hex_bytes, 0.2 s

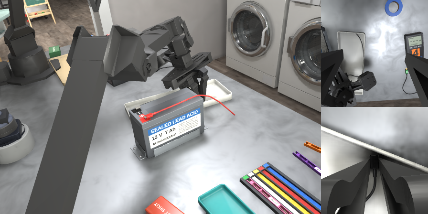R 61 399 626, 27 96 -11, -72 12 -69, 9. L -170 137 670, -5 100 -4, -34 3 94, 66. Camera 416, -6 55 83, 99 11 0

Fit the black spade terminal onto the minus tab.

85F82A6D57D57F187EFFF800800800800800800000
